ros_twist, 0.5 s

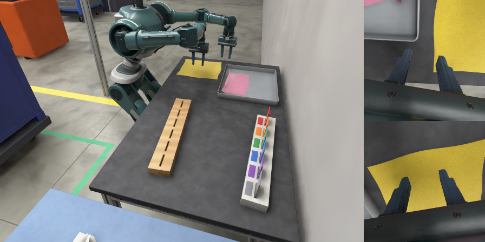R 344 71 86, -1 -1 -100, -100 -2 1, 47. L 491 230 84, 0 1 -100, -99 17 0, 40. Base. Camera 615 -1196 654, -22 75 -62, 96 28 0

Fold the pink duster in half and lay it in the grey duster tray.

right_twist: {linear: {x: 0.000, y: 0.000, z: 0.000}, angular: {x: 0.00, y: 0.00, z: 0.00}}
right_gripper: {position: 0.047}
left_twist: {linear: {x: 0.206, y: -0.108, z: -0.021}, angular: {x: -0.01, y: 0.00, z: -0.22}}
left_gripper: {position: 0.036}
cmd_vel: {linear: {x: 0.000, y: 0.000}, angular: {z: 0.000}}
